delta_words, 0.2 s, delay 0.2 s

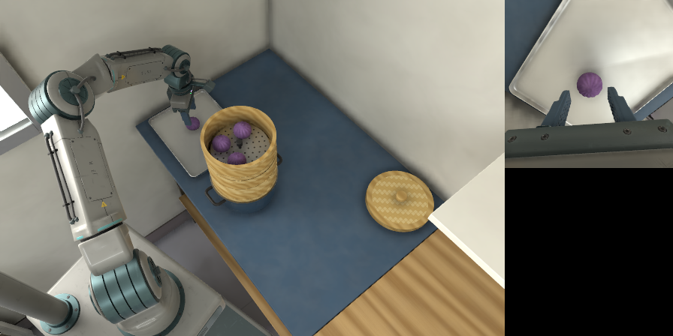R -248 979 784, 0 100 0, -13 0 -99, 54. Camera 1042, -5 86 51, 100 5 0

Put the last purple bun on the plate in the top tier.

R down 37 near 1 tipaway 0
